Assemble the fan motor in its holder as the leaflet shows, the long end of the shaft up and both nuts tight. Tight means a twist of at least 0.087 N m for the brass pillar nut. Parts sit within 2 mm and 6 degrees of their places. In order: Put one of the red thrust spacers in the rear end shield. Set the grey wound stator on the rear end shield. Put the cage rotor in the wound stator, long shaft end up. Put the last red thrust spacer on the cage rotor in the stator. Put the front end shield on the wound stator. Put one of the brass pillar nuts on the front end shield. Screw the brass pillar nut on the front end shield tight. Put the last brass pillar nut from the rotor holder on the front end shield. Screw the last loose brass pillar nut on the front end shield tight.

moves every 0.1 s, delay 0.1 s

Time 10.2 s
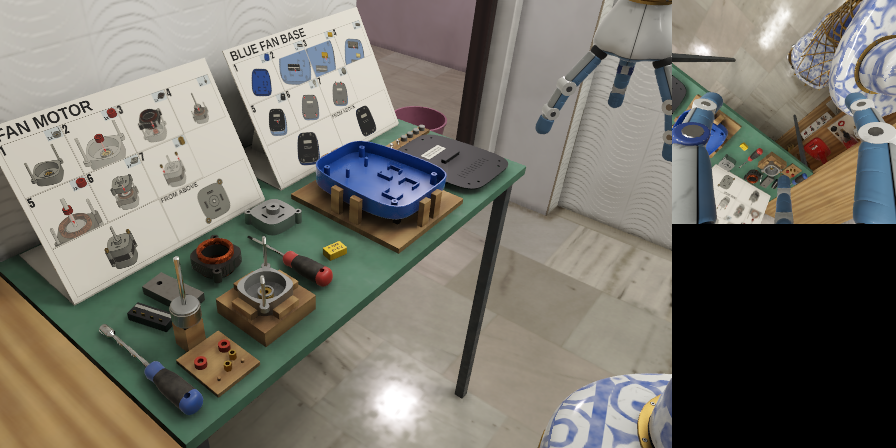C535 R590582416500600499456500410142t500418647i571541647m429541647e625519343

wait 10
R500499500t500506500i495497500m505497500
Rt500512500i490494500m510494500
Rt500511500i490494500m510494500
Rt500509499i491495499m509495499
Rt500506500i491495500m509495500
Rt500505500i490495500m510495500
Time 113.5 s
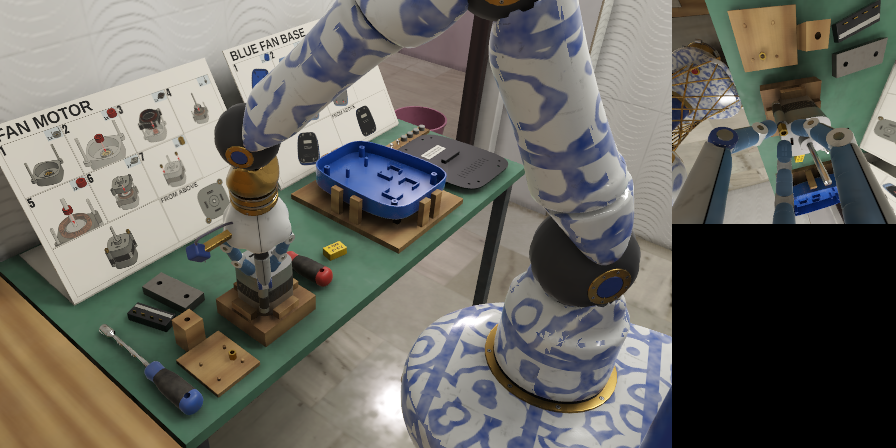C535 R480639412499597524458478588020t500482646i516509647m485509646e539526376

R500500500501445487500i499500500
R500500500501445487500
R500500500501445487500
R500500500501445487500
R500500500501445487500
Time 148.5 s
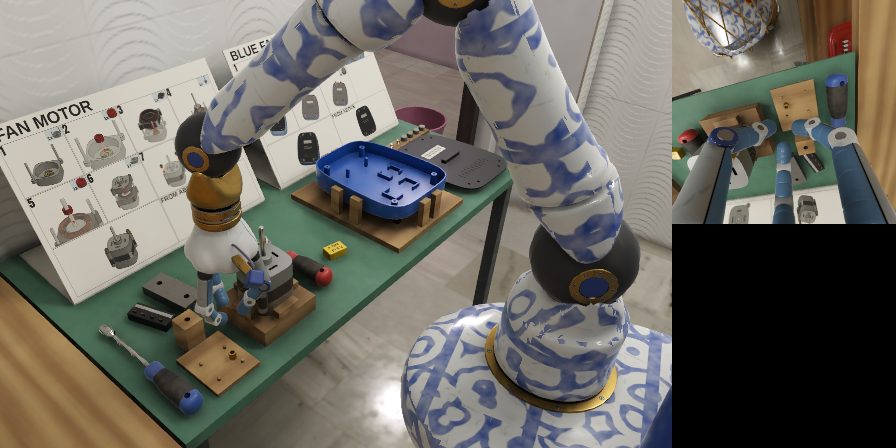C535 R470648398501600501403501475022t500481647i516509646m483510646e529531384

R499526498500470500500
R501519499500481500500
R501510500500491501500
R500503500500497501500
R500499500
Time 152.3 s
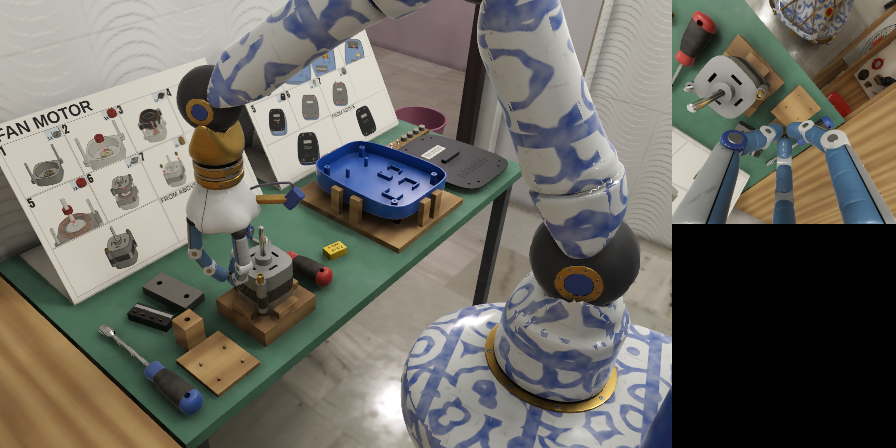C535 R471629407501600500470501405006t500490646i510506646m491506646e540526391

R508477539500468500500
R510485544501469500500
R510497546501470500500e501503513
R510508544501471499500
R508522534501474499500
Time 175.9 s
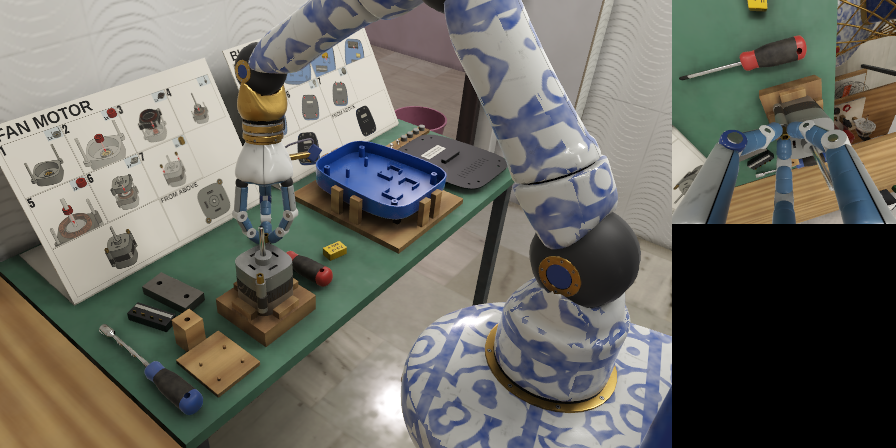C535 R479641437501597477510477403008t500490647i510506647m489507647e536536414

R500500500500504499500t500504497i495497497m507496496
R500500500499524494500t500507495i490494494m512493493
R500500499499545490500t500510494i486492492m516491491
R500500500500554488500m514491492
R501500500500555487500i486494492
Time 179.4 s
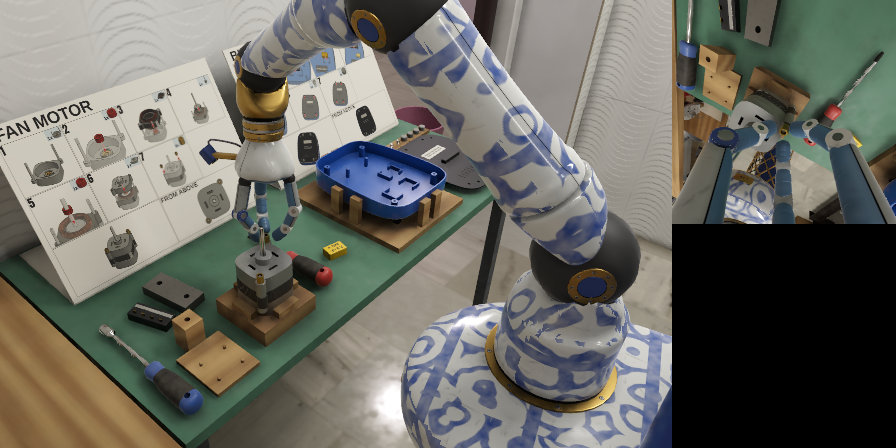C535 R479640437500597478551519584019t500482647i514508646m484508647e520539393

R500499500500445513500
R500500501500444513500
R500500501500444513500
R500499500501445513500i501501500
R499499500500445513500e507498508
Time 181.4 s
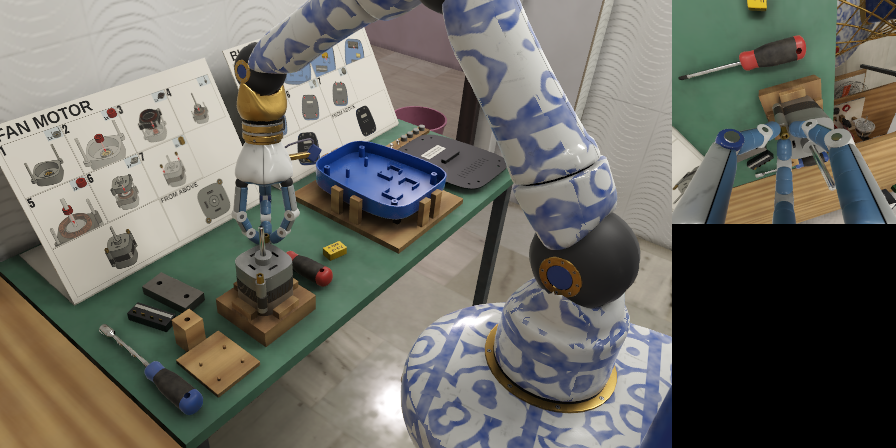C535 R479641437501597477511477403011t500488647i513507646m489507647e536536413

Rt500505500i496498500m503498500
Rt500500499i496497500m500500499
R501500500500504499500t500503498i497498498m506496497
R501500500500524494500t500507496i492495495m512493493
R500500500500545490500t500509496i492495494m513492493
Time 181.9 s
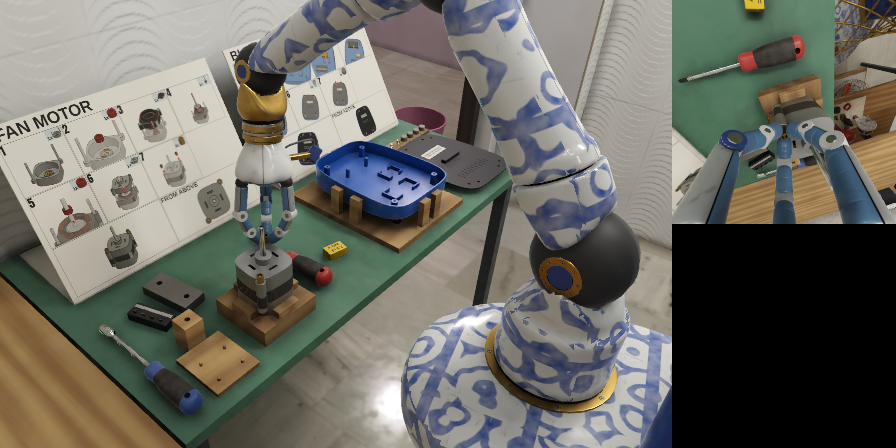C535 R479641437501597477495477403007t500490646i510506646m490506647e535536412

R500500500499554488500i491495494m513492492
R501499500499555487500t500509496i489495494m513491492
R501500500499556487500t500510495i487494493m514490491
R500500500500556487500i486494492m514489491
R500500500500555487500
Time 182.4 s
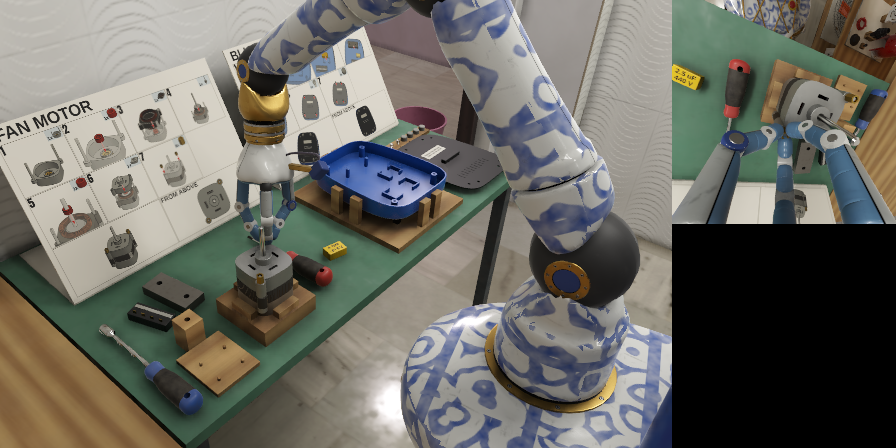C535 R479641437499597476409490459006t500491646i511505646m492506647e531536407

R500500500500555487500e490501488
R501500501499556487500m512489492
R501500501499555487500
R501500500499555487500t500511494i484497492m510486492
R501500500500555487500
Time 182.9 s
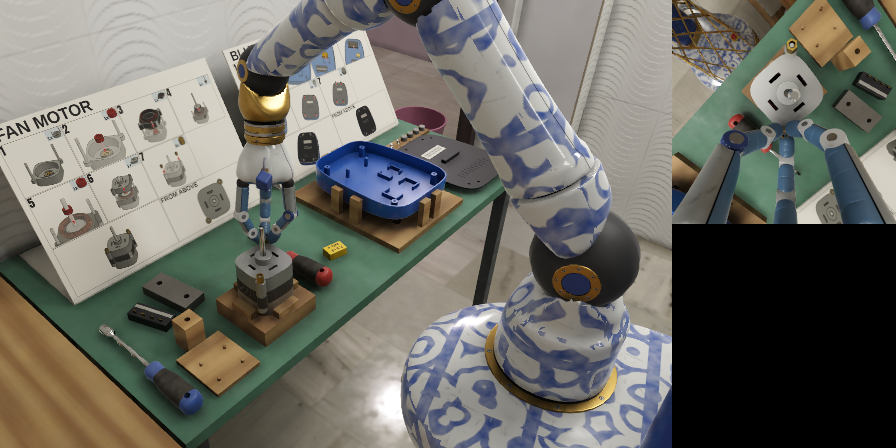C535 R479641437499597477420513559005t500490647i511504646m494507646e527537401

R500500500500556487500
R500500501500556487500m508487493
R501500501500556487500e489505487
R501499500500555487500
R501499500499555487500
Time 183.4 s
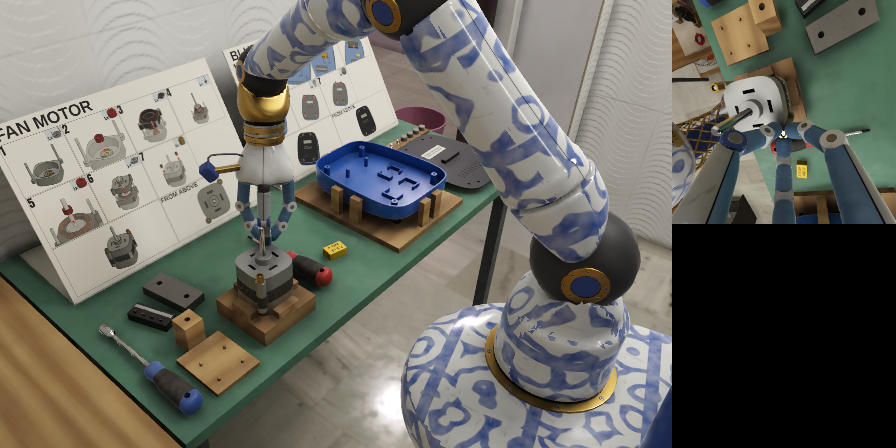C535 R479641437500598478517522596005t500489647i509505645m491504646e522539395

R501500501500556487500i487497493m510491493
R501500501500556487500
R501499500500555488500t500513493i490496494m512492492
R501499500500555487500e488509487
R501500501500556487500
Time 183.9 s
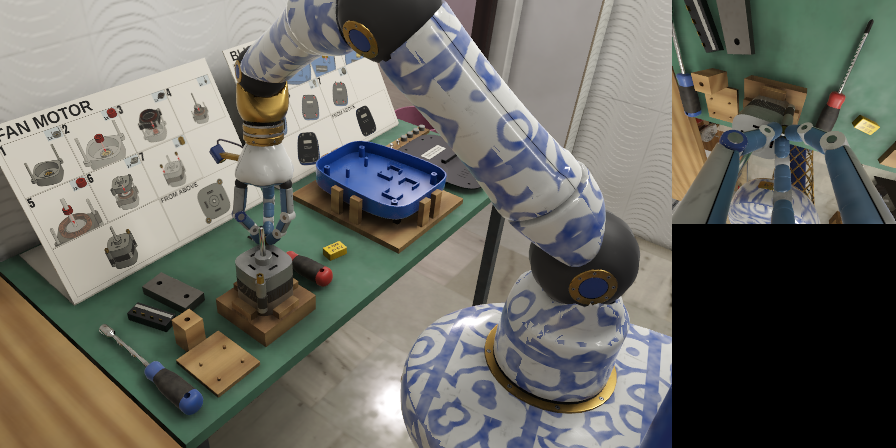C535 R479641437500598478595506530005t500489647i507506645m490503647e516542389

R501500501500555487500t500513493i492495495m513492492
R501499501500552488500t500510495i494496497m510494494
R501499501500532492500t500503499i498498499m504498498
R501498500500507498500t500499500i501500500m500499500
R501497501500478505500t500498500m499500499
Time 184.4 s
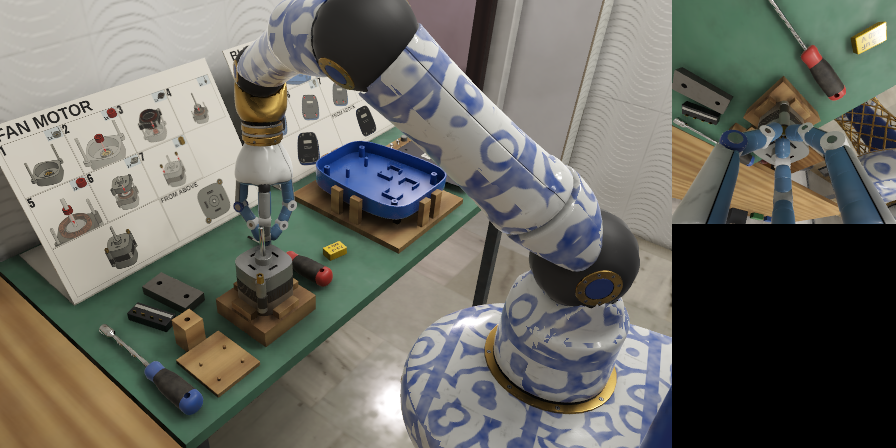C535 R479641437501598478592491462007t500488647i508507645m488504648e512546385

R501496501500455510500t500498499i502501499m499500499e509491508
R501496500500445512500t500498500i502501500m499501499e510490509
R500497500500444513500t500495500i505503501m496504500e512490510
R500499500500444513500i505502501m496504500
R500499500500444513500t500497500m498503500
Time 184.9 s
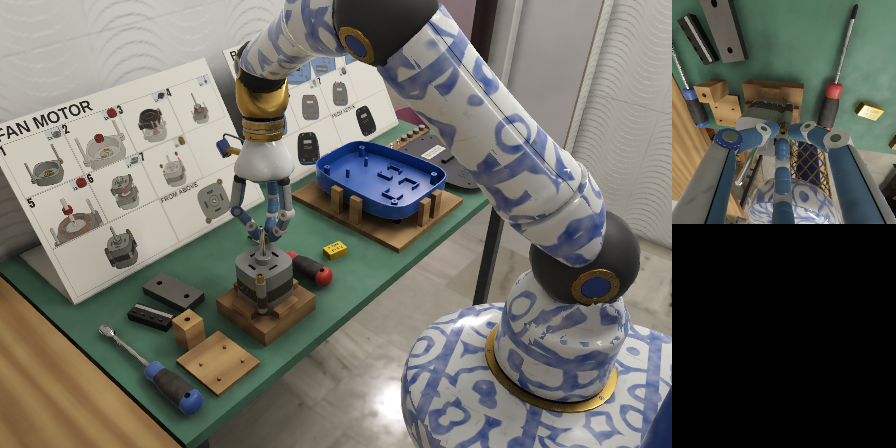C535 R479640437500598478583512554017t500483647i512509645m485507647e518541390

R500499500500444513500i503500501
R501500500500445513500m500501500
R500500500500445513500
R500499500500444513500
R500499500500444513500
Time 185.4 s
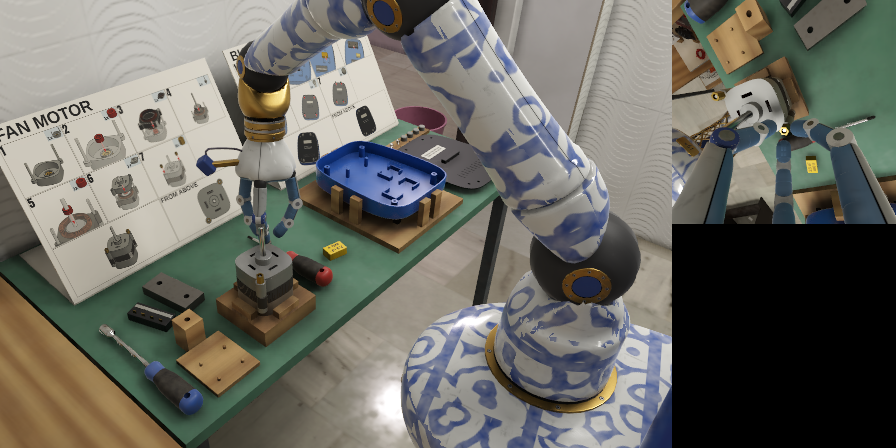C535 R479640437499597478488522597020t500482647i515509646m484509647e524537397

R500500500500445513500
R500500500500445513500e506498508
R500499500500445512500
R500499500501444512500
R500500500500444513500
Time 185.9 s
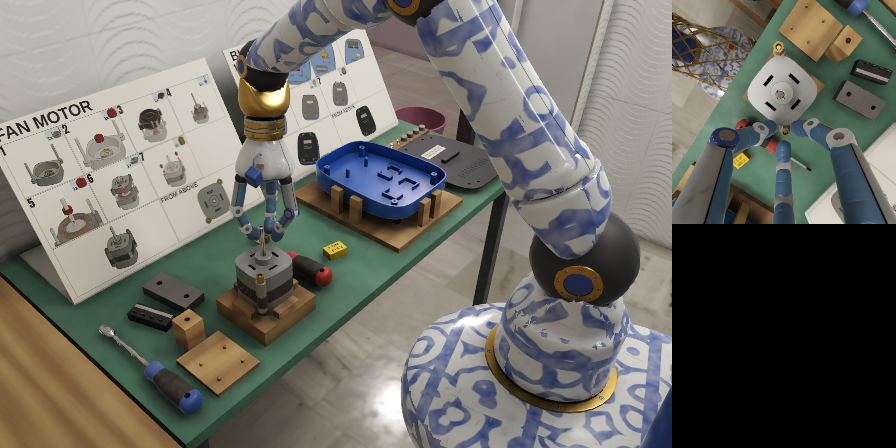C535 R479639437500597477407508535020t500482647i515509646m484509647e528536402

R500500500500445513500
R499500500500445513500
R500499500500445513500
R500500500500444513500
R500501500501444513500
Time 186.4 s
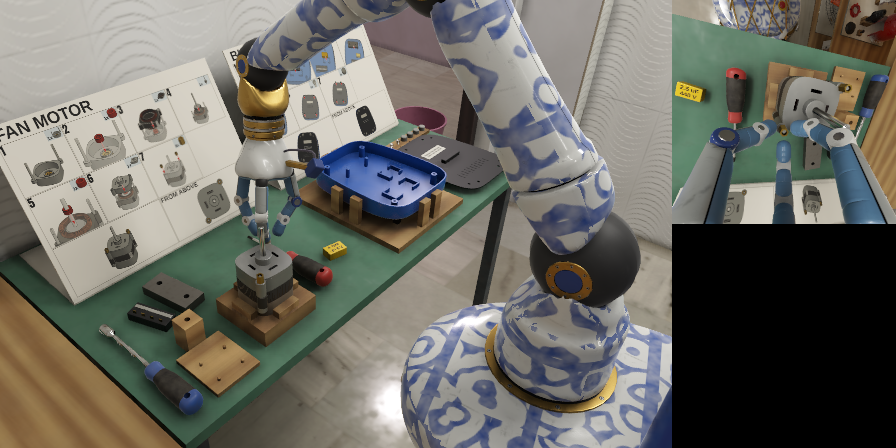C535 R479639437500597476425484435020t500482647i515509646m484509647e533536408

R500501500501445513500
R500502500500445513500
R500503500500448512500t500504500i498499501m503498500e503502508
R500503500500468507500t500506500i496498501m505497500
R500501500500489502500t500506500i496498500m505497500
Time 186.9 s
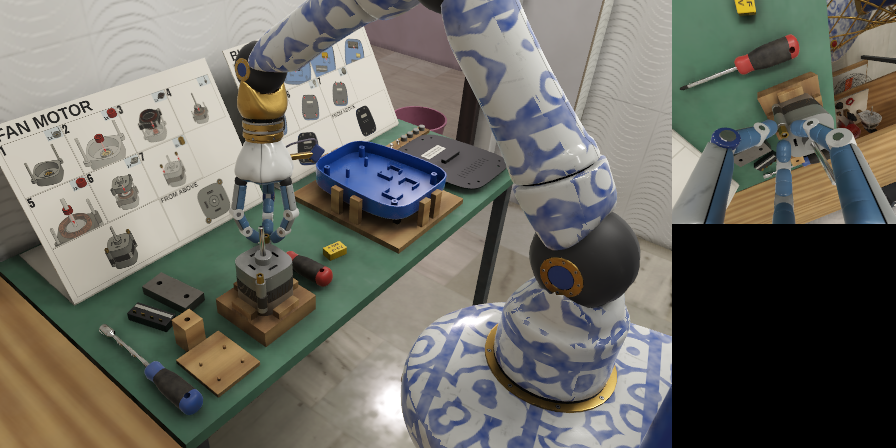C535 R479641437501597476509476403016t500485647i514508647m486508647e535536413

R500500500t500506499i495497499m505497499
Rt500506499i495497499m502499499
Rt500506500i495497500
Rt500502499i498499499m504498498
R500500500500504500500t500505496i493496495m510495495
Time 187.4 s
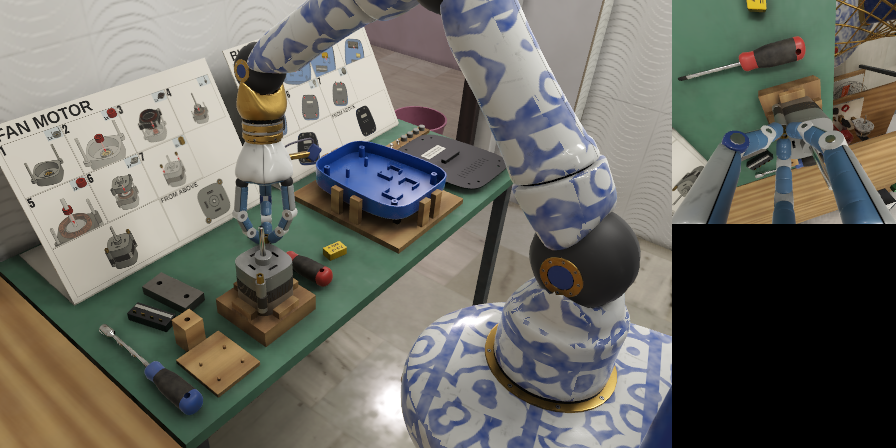C535 R479641437501597476510476403008t500490648i510506648m488507647e535536413

R500500499500523495500t500507495i490494493m513493493
R500500500500543490500m511493494
R500500500500552488500t500508496
R500500500500554487500t500509495i488495493m511492493
R500500501499554487500t500510495i486495492m512491492
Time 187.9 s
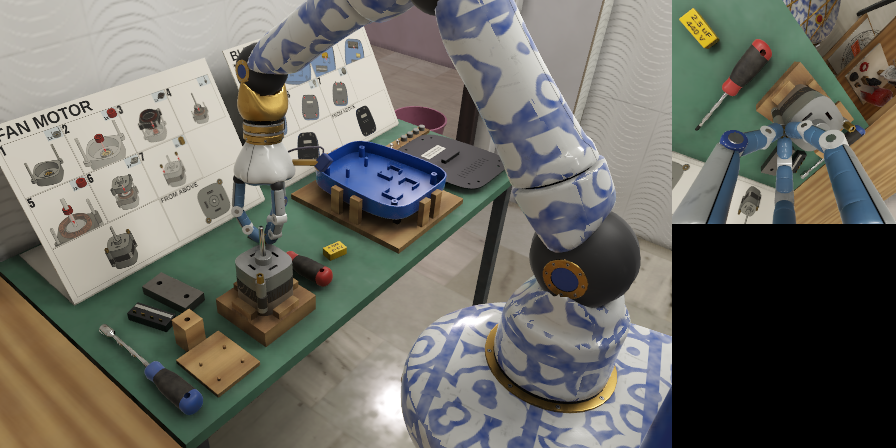C535 R479641437500597476438482424006t500490646i510504646m491506646e532536409

R500500501499554488500i486494492
R500500501500554488500
R500500501500553487500i485494491
R500500501500554487500i485495491m510491493
R501500501500554487500e491502487
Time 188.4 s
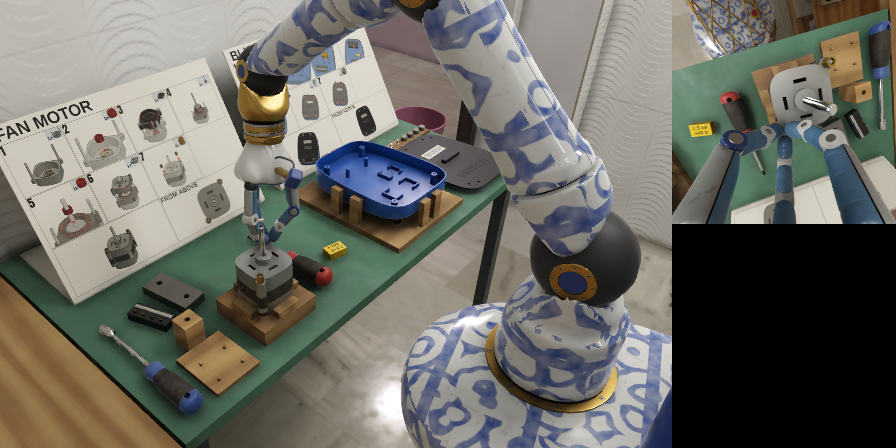C535 R479641437499597477401503516005t500490647i510504646m492506645e529536404

R501500501500553488500
R500500501500554488500t500511494i484496492m509491495
R501500501499554488500
R501500501499554487500
R501500501500553487500
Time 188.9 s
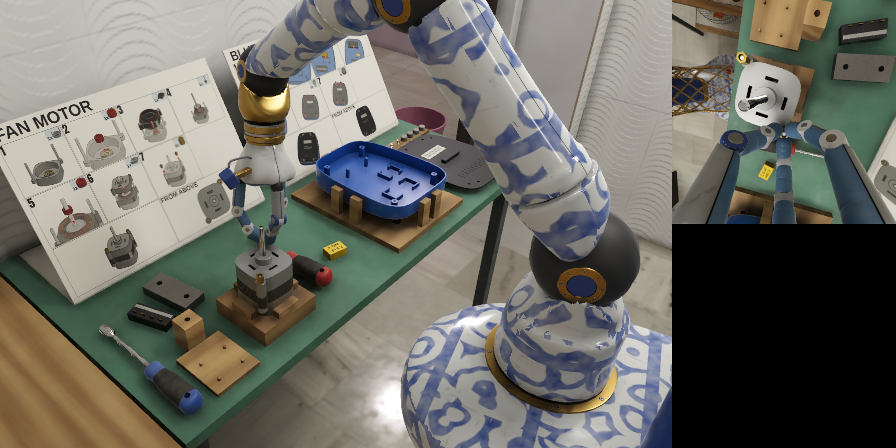C535 R479641437499597477465521591005t500489647i510504646m491505646e524538398

R501500501500553487500
R501500501500554488500e489505487
R501501501500550489500t500509495i489497494m507494495
R501500501500531493500t500503498i497499498m503498498
R501499501501511497500t500499500i501501500m500501500
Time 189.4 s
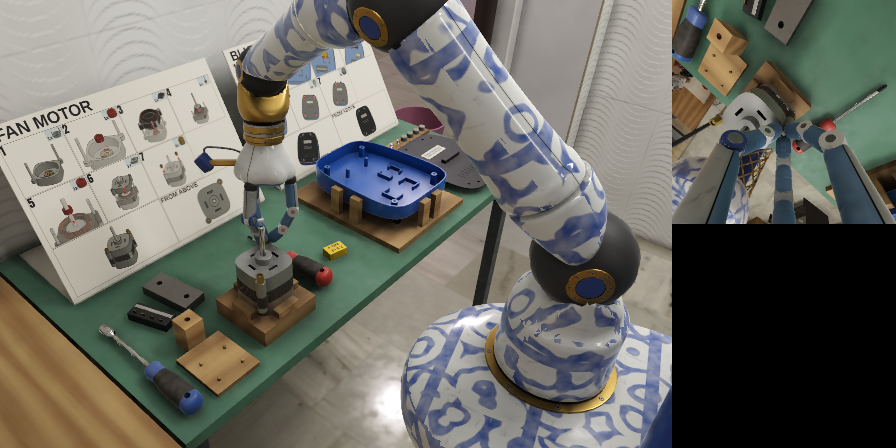C535 R479641437499598478552519583006t500488647i509504645m490505647e519540392

R501499500506501499500i501501501m499501500
R501499498511498500500t500499500i502502501m498501500
R500499497514492501500t500499499i502502500m498501500
R500501497515486501500t500495499i505504500m495503500
R500502498510490500500
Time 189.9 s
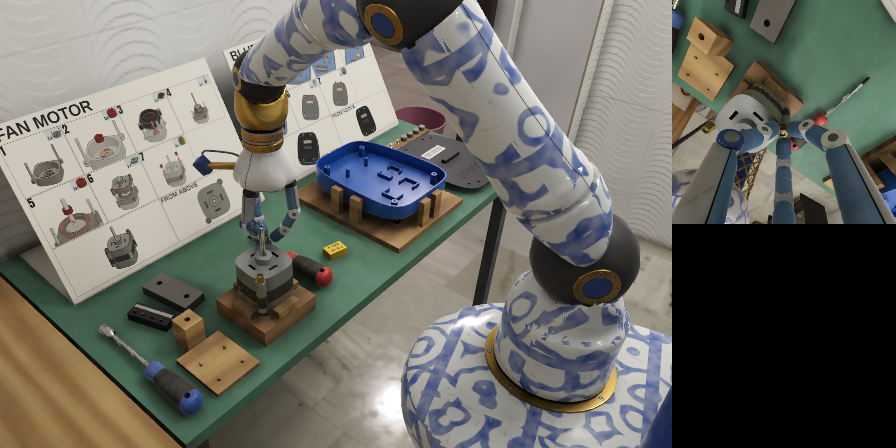C535 R479641437499600497544503590013t500485647i512506646m488506647e522536384

R500503499t500497500
hold
Rm499501500
hold
hold
R499500500500498500500
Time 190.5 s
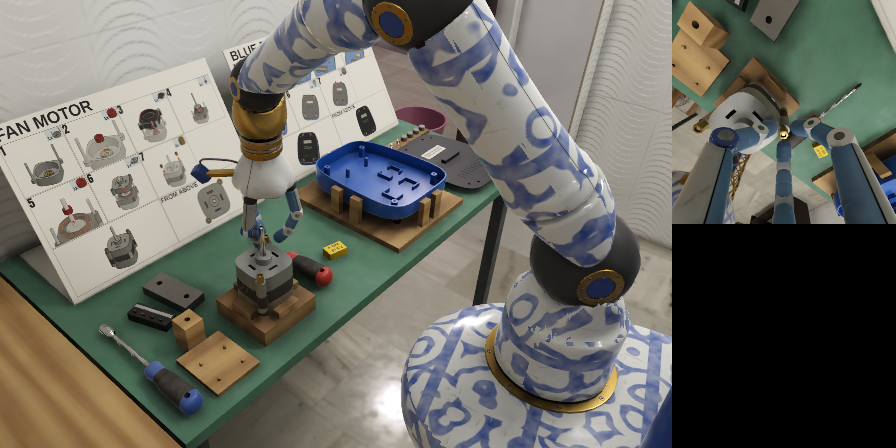C535 R479642436500600501541500591020t500482646i516509646m484509647e523536383

R498499500499497499500
R499499500499498499500
R500499500
hold
hold
Rt500503500i498499500m502499500
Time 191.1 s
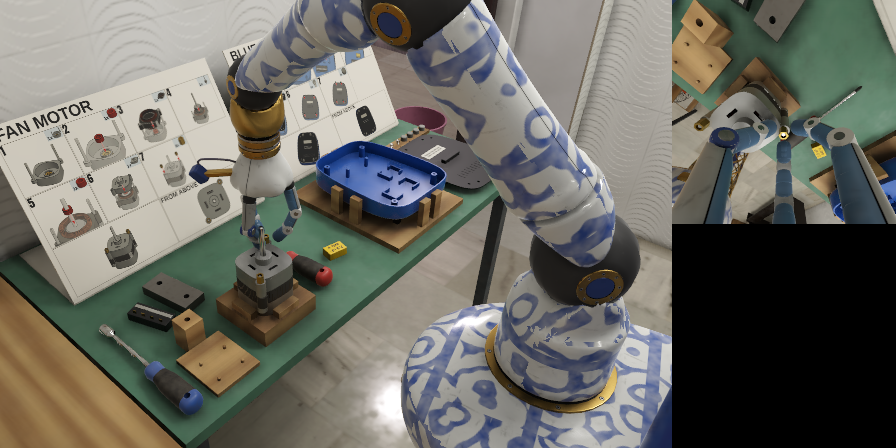C535 R479641436501600500538500592021t500482647i516509646m484509647e522536383

Rt500505500i496498500m504498500
Rt500506500i496498500
Rt500506500i496498500m504498500
Rt500505500i496498500m504497500
Rt500501500i496498500m504497500
Rt500500499i495498500m505497500
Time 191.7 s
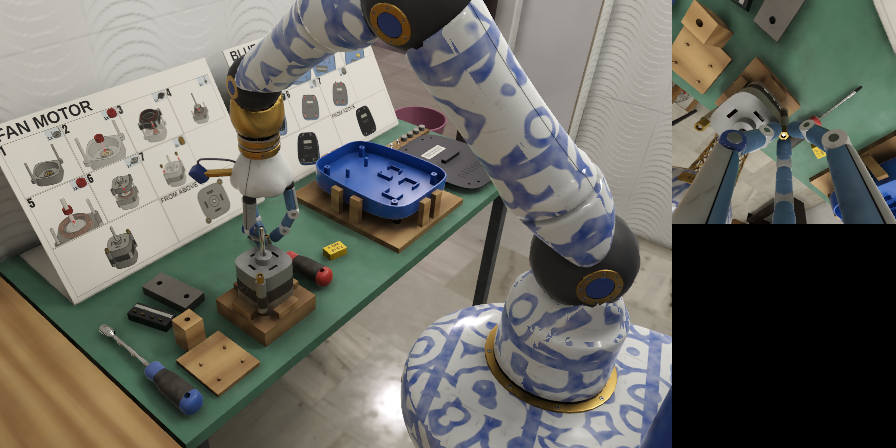C535 R479641436501600500538500592009t500489648i511506647m489506647e522536383

Rt500503499i498499499m502499499
Rt500508497i494497496m507496496
Rt500512495i489494493m512494492
R500500500t500513493i487492491m514492490
Rm514492491
hold
Rm513492492
hold
Rt500511494i488493493
Rt500517490i481489487m520488486
Rt500519489i479487485m522487484
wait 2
R500499500500504500500t500519489
R500499500500509500500
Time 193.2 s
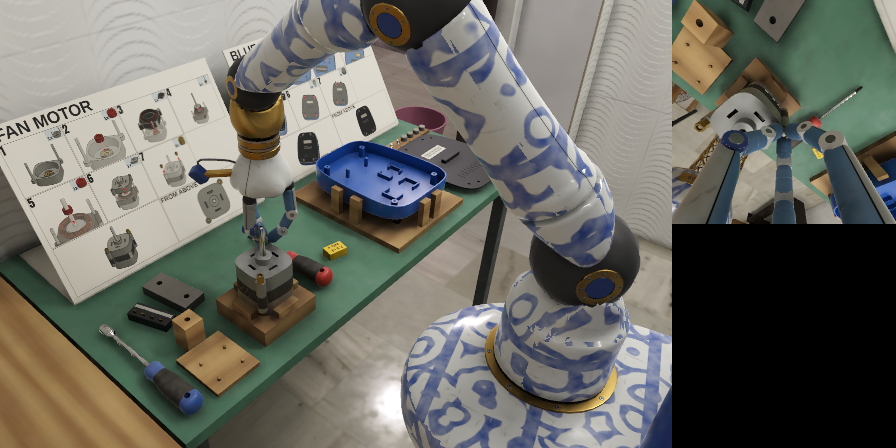C535 R479641436501600500539500592004t500490647i509505646m491505646e522536383

R500499500500510500500
R500499500500509500500
R500499501500509500500i478488484m521485483
R500499501500509500500
R500499501500509500500t500520488i477488483m522484482
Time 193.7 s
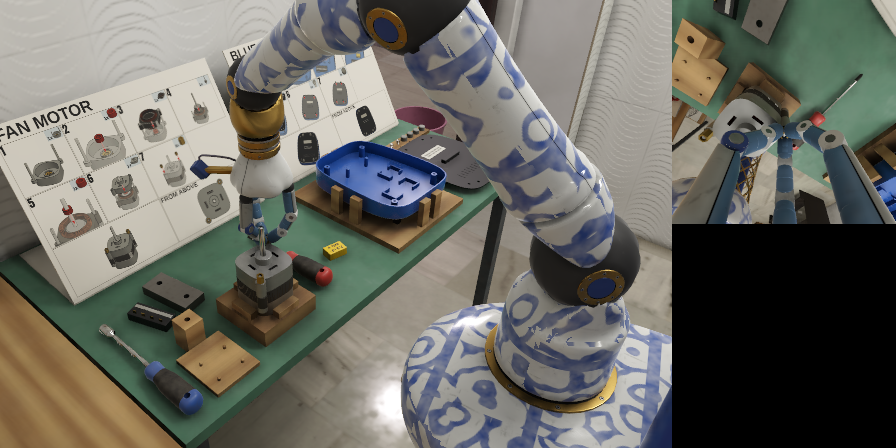C535 R479641436501600499555500583004t500490647i509504646m492506646e521537382

R500499500500509500500t500523486i474487480m525482479
R500499500501509500500t500525484i471485477m527481476
R500499501500509500500t500526483i470485475m528480475
R500499501500511500500t500521488i475488482m522483482
R500499501500512500500t500520488i476489483m521483483
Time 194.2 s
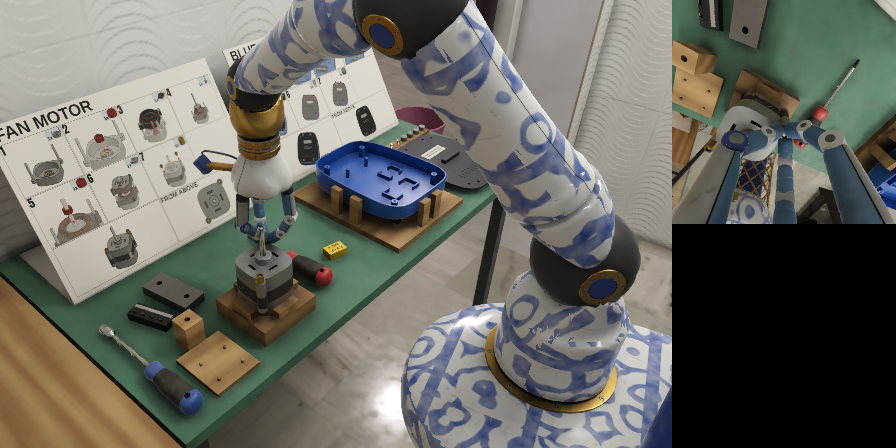C535 R479641436501600499569500573004t500490646i509503646m492506646e520537381

R500499500500512500500t500522486i473487480m523481480
R500499501500513500500t500525484i470486476m526480476
R500499501500513500500t500526483i469485475m527479475
R500499500500512500500
R500499500501512500500i469486475
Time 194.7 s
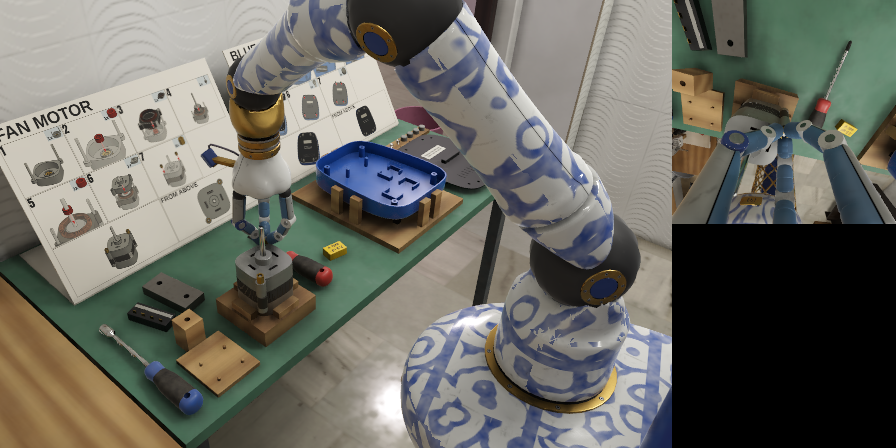C535 R479641436501600499584500554004t500491647i509503646m492506646e519538379

R500499501501512500500
R500499501500509500500
R500499501500506500500
R500499501500505500500
R500499500500504500500m527478475
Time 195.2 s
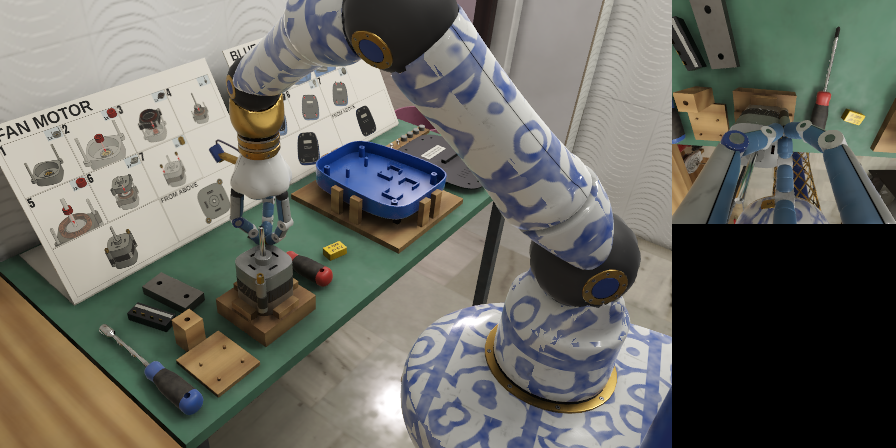C535 R479641436501600500592500539004t500491647i509504646m492506646e518539378

R500499501500504500500
R500499501500504500500
R500499500500504500500
R500499500500504500500
R500499501500505500500i469487475m526477475
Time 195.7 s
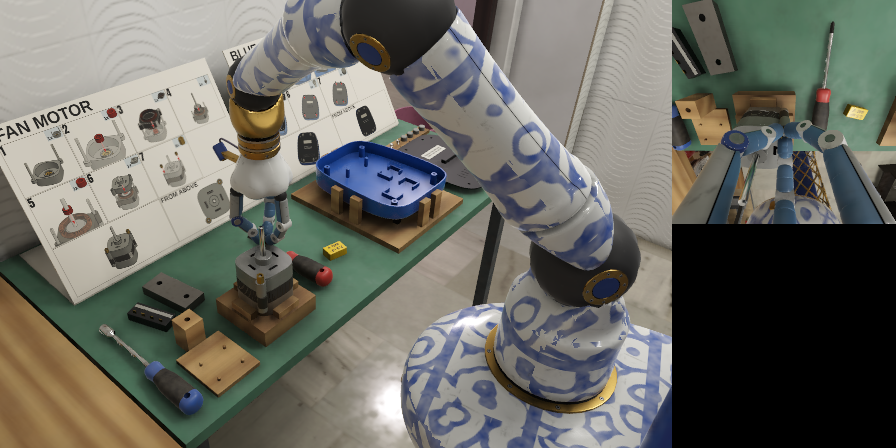C535 R479641436500600499595500532004t500491646i509504646m492506646e518539378

R500499501500505500500
R500499501500504500500
R500499501500504500500
R500499501500505500500
R500500500500500500500
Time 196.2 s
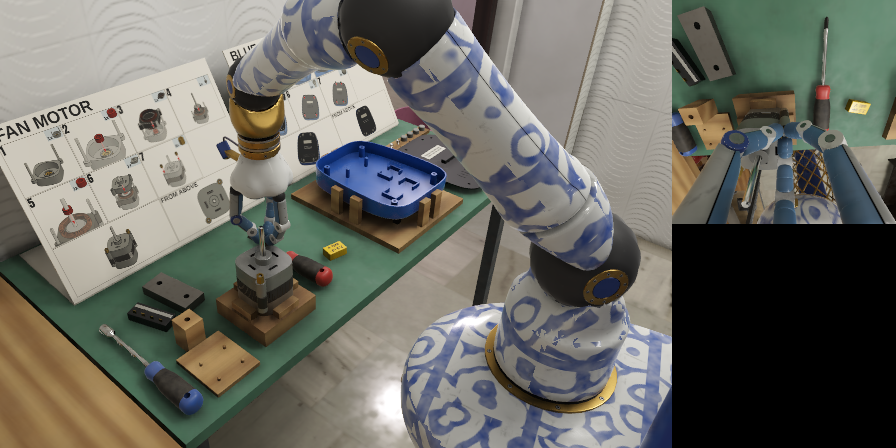C535 R479641436500600499597500524004t500491647i509504646m492506646e517540377

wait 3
R500500500500500500500t501526483i468488475m526476475
Rt501522486i473488480m523479479
R500499500t500510495i487495493m510490493
Rt500499500i500499500m500501500
R500498500t500499500i501500500m499501500
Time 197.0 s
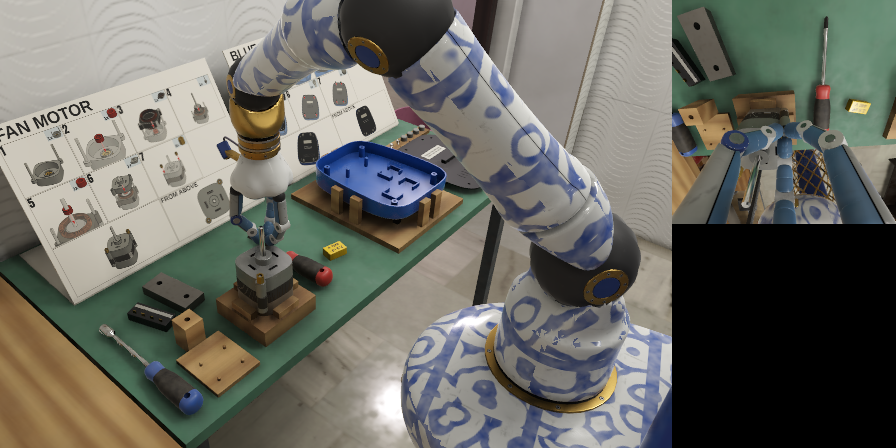C535 R479641436500600499597500526005t500490647i510504646m492506646e518539377

Rt500498500i501501500m499500500
Rt500499499i501501499m498500499
Rt500496499i503502499m496501499
Rt500493499i507505499m492503499
Rt500494500i505504500m494503500
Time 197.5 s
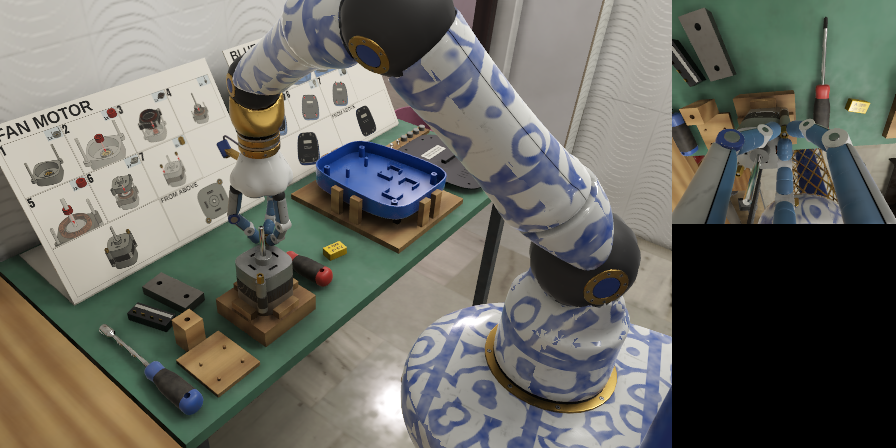C535 R479641436500600499597500525015t500484646i514506646m487508646e518539377

Ri503503501m496502501
hold
R500500500500499500500t500501501m500500501
R500500501500490500500t500503499i496498498m504498498
R501500501500480500500t500501500i499500500m501499500
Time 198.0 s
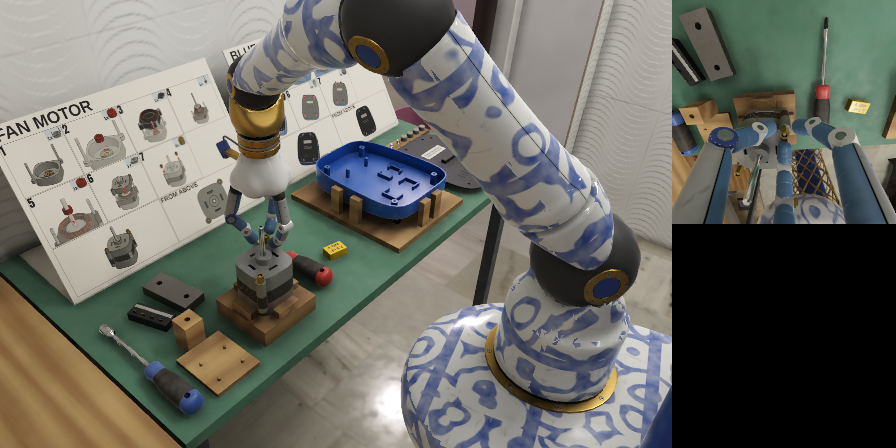C535 R478641436500600499595500532022t500482647i517509646m484510646e518539378

R501499501500484500500i499500500m501499500
R500499500500493500500
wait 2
Rt500501500m501499500
Rt500505500i496498500m504498500
hold
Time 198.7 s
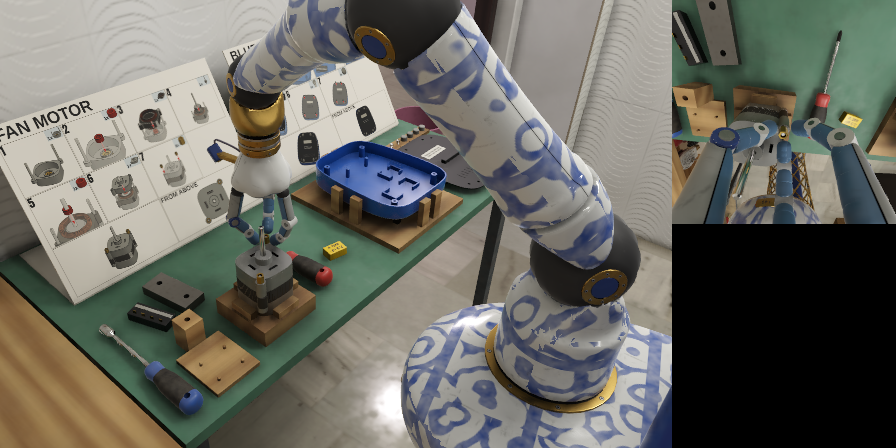C535 R479641436501600499589500545019t500483646i516509646m485509646e519538379

R500501500t500505500m504498500
Rt500505500i496498500m504497500
Rt500505500i496498500m504497500
Rt500499500i496498500m500499500
Ri496497500
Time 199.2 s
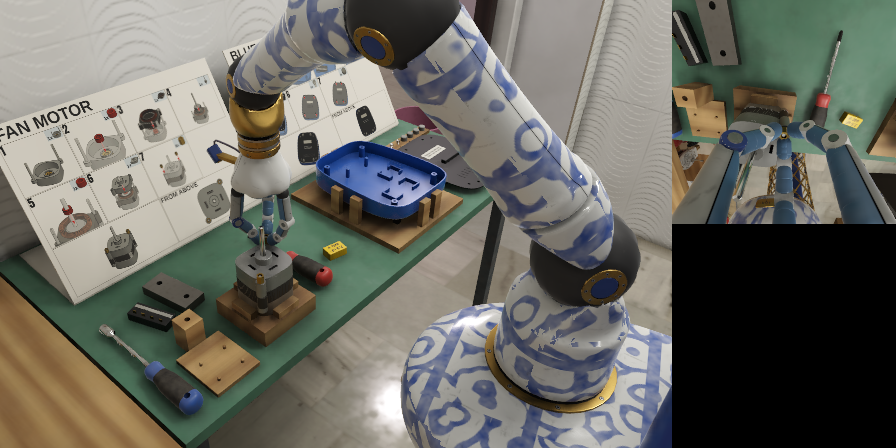C535 R479641436501600499589500545008t500489647i510506647m489506647e519538379

Rt500504498i498498499m504497498
Rt500510496i494496496m510495495
Rt500511496i491495494m512494494
Rm511494494
Ri491495494
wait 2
Rt500511494i489493493m513492492
Rt500516491i482490488m520488487
Rt500519488i479488484m524486483
Ri478488484
Rt500519489
Rt500521487i476486482m526485480
R501499500500501500500t500524484i472484477m530483475
R501499500500505500500t500526483i471483475m531482473
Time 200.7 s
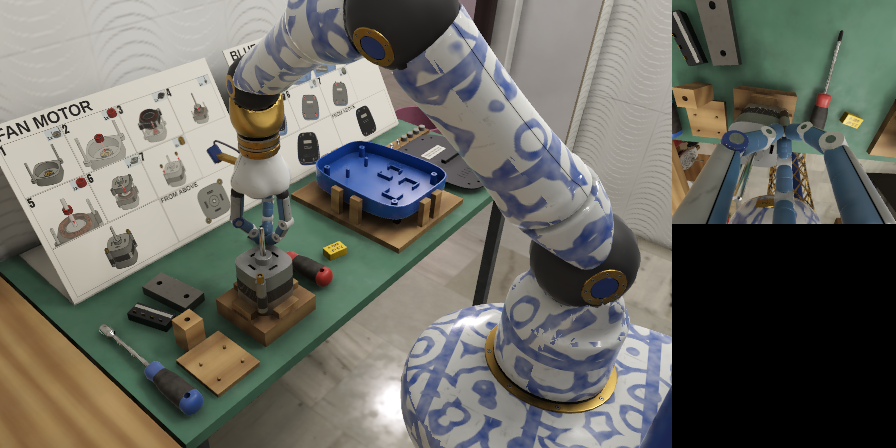C535 R479641436501600499589500545004t500491646i508505646m491506646e519538379

R501499501500508500500
R501499501500508500500
R500499501500506500500
R500499500500505500500
R501499500501505500500
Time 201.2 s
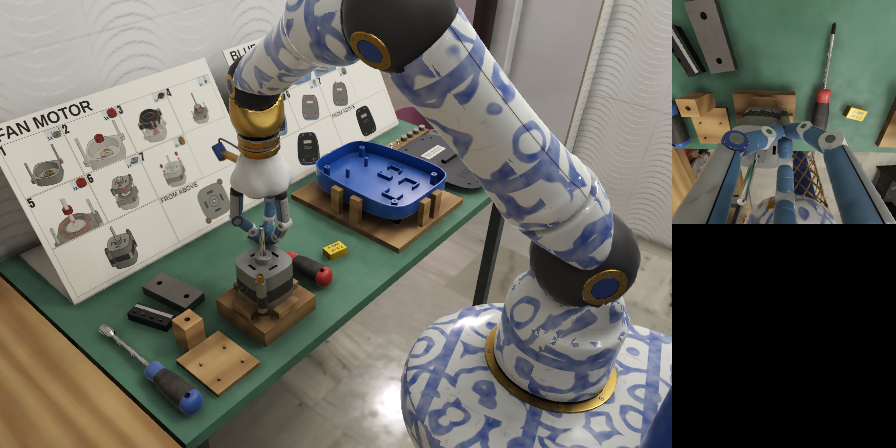C535 R479641436500600499594500534004t500491646i509504645m492507646e518539378

R501499501501505500500
R501499501500504500500t500523485i472487479m527482477
R500499501500504500500t501526483i470486476m529480474
R500499501500505500500
R501499501500505500500
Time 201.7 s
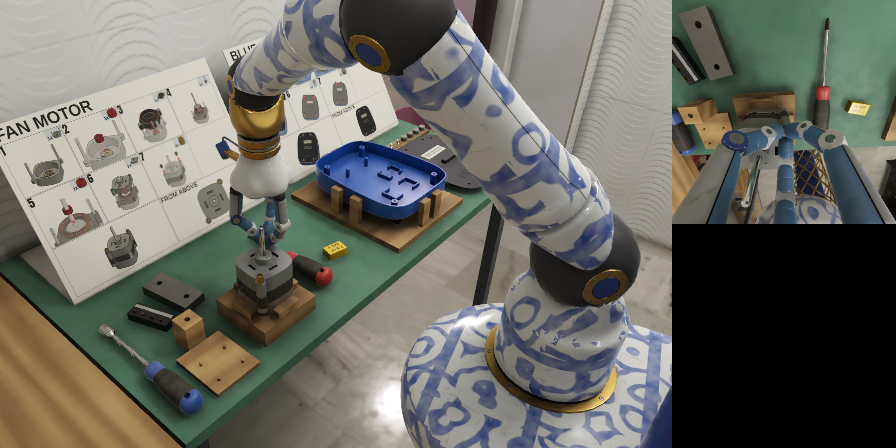C535 R479641436500600499597500525004t500491646i509504646m492507646e518539378

R501499501500505500500t501525483
R501499501500505500500
R500499501500505500500
Rt501526482i469488475m528478474
R501499501500502500500
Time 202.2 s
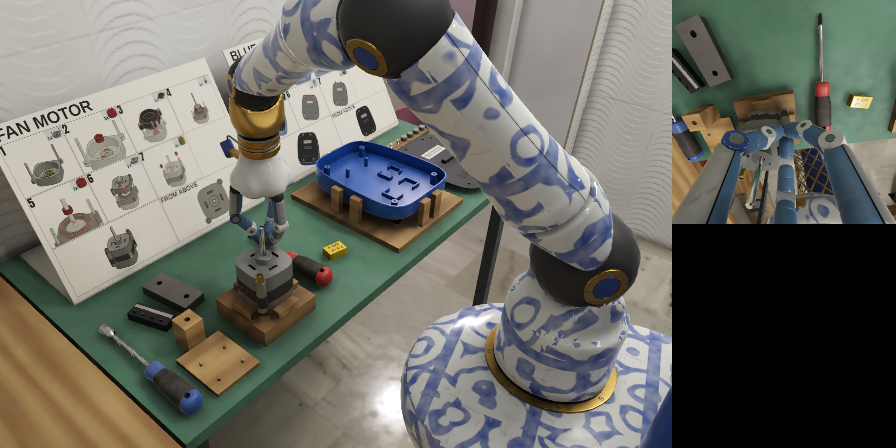C535 R479641436500600499598500518004t500491646i509503646m493507646e517540377

R501499501500502500500
R501499501500502500500t501526482m527478474
R501499501500502500500t501526483i468489476m527477474
R501499501500502500500t501526483
R500499501501502500500t501526482
